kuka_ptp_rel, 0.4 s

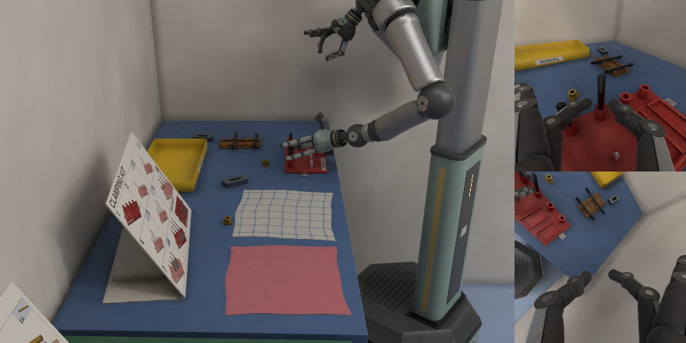R joints 7 3 -39 140 9 -107 31, 428 6 1158, 50 33 -80, 86 -6 51, 24, tips 0 -22 145, 23 103 129, 0 20 147, -23 100 131. L joints -50 20 -15 114 32 6 102, 334 302 912, 93 15 -32, 14 -99 -7, 24, tips 0 21 145, 23 -98 134, 0 -20 147, -23 -102 129. Torso joints 903. Base. Camera -770 1794 1699, 59 -68 -43, -76 -65 -2

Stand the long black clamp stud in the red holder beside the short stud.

R: PTP_REL {A1 -0.18, A2 0.15, A3 -0.03, A4 0.12, A5 0.00, A6 0.16, A7 0.03}
R: GRIP(24.6)
L: PTP_REL {A1 10.79, A2 2.85, A3 -0.01, A4 8.58, A5 -3.36, A6 -36.54, A7 -18.70}
L: GRIP(15.5)
L: SET_thumb({thumb_x 0.0, thumb_y 1.4, thumb_z 0.6})
L: SET_index({index_x 0.0, index_y 1.2, index_z 1.4})
L: SET_middle({middle_x 0.0, middle_y -4.4, middle_z 2.3})
L: SET_ring({ring_x 0.0, ring_y 0.1, ring_z -0.8})
SET_torso({t1 0.9})
